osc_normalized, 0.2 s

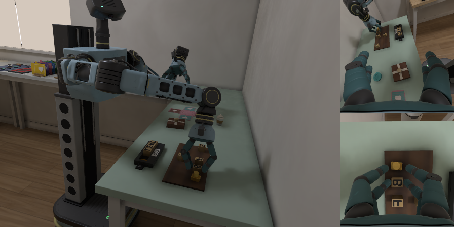R 608 -323 41, 3 -40 -92, -100 -7 0, 34, tips 19 -25 131, 19 25 131, -19 22 131, -19 -22 131. L 396 82 208, 12 -82 -56, -97 3 -26, 112, tips 19 66 131, 19 -66 131, -19 -66 131, -19 66 131. Camera 680 -917 428, -27 90 -35, 95 31 8

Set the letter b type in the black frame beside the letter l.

[0.000, 0.000, 0.000, 0.000, 0.000, 0.000, 0.38, 0.000, 0.000, 0.000, 0.000, 0.000, 0.000, 0.000, -0.051, -0.013, 0.000, 0.050, -0.013, -0.001, 0.002, 0.000, 0.000, 0.000, 0.000, -1.00, 0.000, 0.000, 0.000, 0.000, 0.000, 0.000, 0.000, 0.000, 0.000, 0.000, 0.000, 0.000]
